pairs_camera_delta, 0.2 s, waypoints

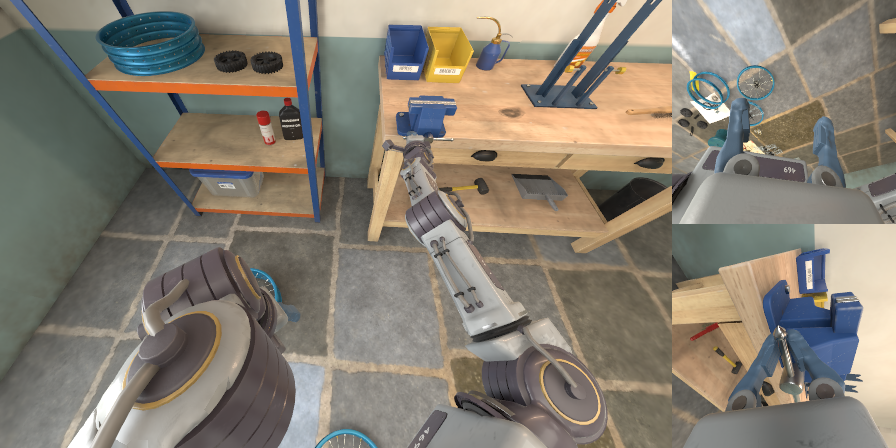R 246 -284 792, 10 -70 71, -7 -72 -69, 3. L -95 152 329, 0 54 84, 74 -56 36, 72. Base. Camera 1441, 0 -54 -84

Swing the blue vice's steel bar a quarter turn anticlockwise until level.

R: position x=+1 y=+5 z=+4 rotation rx=-0.7 ry=+0.7 rz=-0.8 grip=-3 | L: position x=+0 y=+1 z=-1 rotation rx=-0.1 ry=+0.0 rz=+0.0 | base forward=+0 left=+0 turn_left=+0.0
